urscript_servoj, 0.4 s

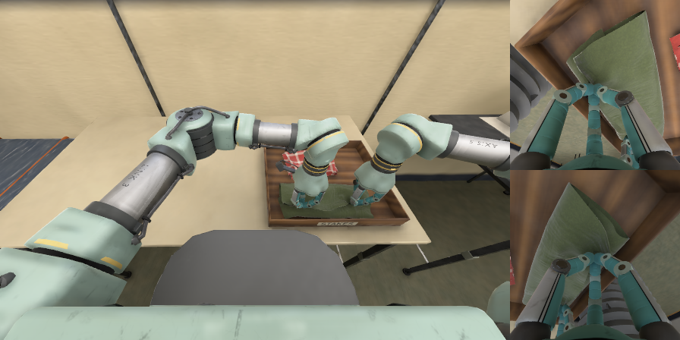R joints 96 66 -104 123 -120 102 25, 371 -326 59, -10 0 -100, -100 0 10, 0, tips 0 -9 148, 5 3 149, -8 5 148. L joints 86 -9 -91 90 -123 107 65, 366 -151 57, -9 0 -100, 100 0 -9, 0, tips 0 4 148, 6 -5 147, -6 -5 148. Torso joints 281. Base. Head 0 50. Camera 103 -3 531, 64 0 -77, 0 -100 0
servoj([1.6773, 1.1519, -1.8097, 2.1525, -2.0896, 1.7829, 0.4347]) # right
rq_move(255) # right
set_thumb([0.000, -0.009, 0.148]) # right
set_index([0.005, 0.003, 0.149]) # right
set_middle([-0.008, 0.005, 0.148]) # right
servoj([1.5024, -0.1547, -1.5951, 1.5675, -2.1489, 1.8695, 1.1261]) # left
rq_move(255) # left
set_thumb([0.000, 0.004, 0.148]) # left
set_index([0.006, -0.005, 0.147]) # left
set_middle([-0.006, -0.005, 0.148]) # left
set_torso([0.281])
set_base([0.000, 0.000, 0.0000])
set_head([-0.0015, 0.8715])

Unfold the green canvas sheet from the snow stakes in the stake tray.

servoj([1.7393, 1.1393, -1.7899, 2.1243, -2.0569, 1.8528, 0.3841]) # right
rq_move(243) # right
set_thumb([0.000, 0.005, 0.140]) # right
set_index([-0.014, -0.009, 0.136]) # right
set_middle([0.010, -0.006, 0.137]) # right
servoj([1.5612, -0.1540, -1.5657, 1.5416, -2.1071, 1.9004, 1.0854]) # left
rq_move(246) # left
set_thumb([0.000, -0.009, 0.140]) # left
set_index([-0.008, 0.005, 0.137]) # left
set_middle([0.011, 0.006, 0.137]) # left
set_base([0.000, 0.000, 0.0004])
